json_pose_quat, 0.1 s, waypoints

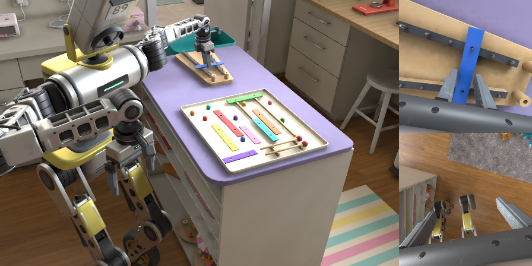R 364 -175 1018, 0 0 -100, 0 -100 0, 110. L -123 763 830, 8 15 -99, 88 -47 0, 31. Base. Camera 979 -707 1719, -50 65 -58, 78 62 2
{"right": {"position": [0.364, -0.175, 1.018], "rotation": [0.000, -1.000, 0.000, 0.000], "gripper": 0.110}, "left": {"position": [-0.123, 0.763, 0.830], "rotation": [0.044, -0.855, -0.511, -0.074], "gripper": 0.031}, "base": [0.000, 0.000, 0.000]}

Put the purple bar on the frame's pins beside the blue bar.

{"left": {"position": [-0.120, 0.762, 0.848], "rotation": [0.046, -0.858, -0.507, -0.072]}, "base": [0.001, 0.000, 0.000]}
